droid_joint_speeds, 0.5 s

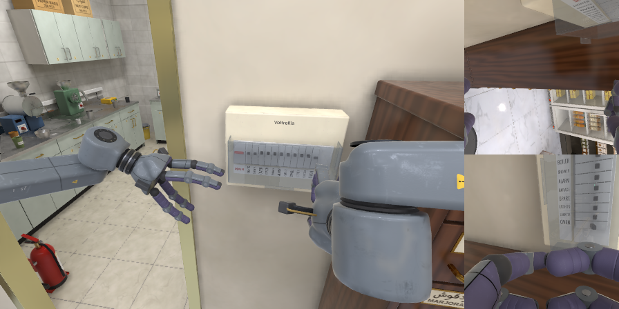R joints -38 133 65 136 -119 72 -84, 561 -66 1479, 88 3 -48, 48 -2 88, 0, tips 0 0 176, 22 13 130, -22 14 130, -22 -14 130. L joints -17 104 5 107 -19 55 -101, 585 225 1425, 20 -82 -53, -11 -56 82, 151, tips 22 88 176, 22 -87 176, -22 -88 176, -22 88 176. Torso joints 931. Camera 139 23 1784, 87 23 -44, 25 -97 0

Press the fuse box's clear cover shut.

done
